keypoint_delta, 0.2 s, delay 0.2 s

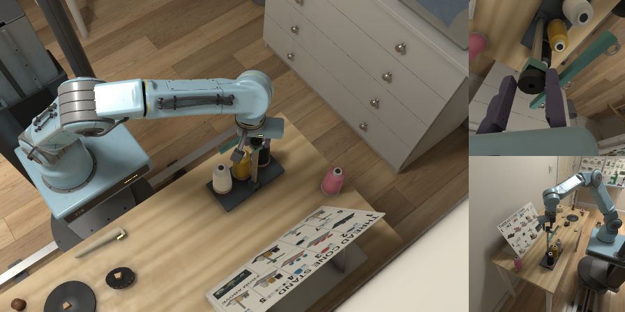R 29 944 538, 0 100 0, -99 0 11, 37. Base. Camera 1228, -1 88 47, 100 1 0

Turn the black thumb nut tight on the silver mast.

R504501488490500540511499461 B500500500
